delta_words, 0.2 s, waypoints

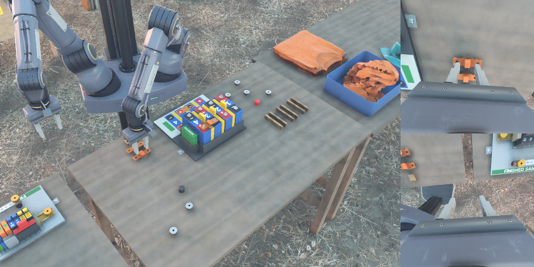R -533 998 976, 1 100 -1, -76 0 -65, 57. L -234 1165 1037, 0 100 0, -76 0 -65, 35. Base. Camera 1213, 0 72 69, 100 0 0

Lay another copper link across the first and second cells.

R right 0 L down 17 B500500500
